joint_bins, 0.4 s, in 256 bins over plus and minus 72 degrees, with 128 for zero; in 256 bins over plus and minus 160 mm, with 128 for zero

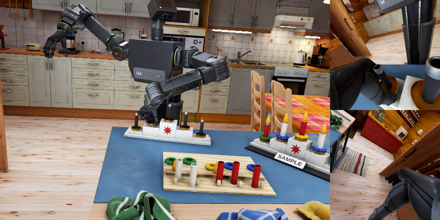R joints -14 128 27 114 101 -54 45, 494 -283 336, 0 0 -100, 100 0 0, 81, tips 13 -10 103, 18 89 104, 3 90 105, -11 90 102, -24 88 86. L joints 91 48 -112 99 131 -72 -69, 383 161 74, -32 14 -94, 39 92 0, 29, tips 14 -9 104, 12 -64 105, 5 -37 56, -8 -35 49, -18 -34 45. Torso joints 709. Base. Camera 1519 724 480, -88 -39 -26, -42 91 7

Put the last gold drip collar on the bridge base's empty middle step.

128 128 128 128 128 128 128 255 128 128 128 128 128 128 128 128 128 128 128 128 128 128 128 128 128 128 128 128 128 128 44 128 125 127 128 131 128 128 128 126 127 127 126 128 128 127 128 128 128 128
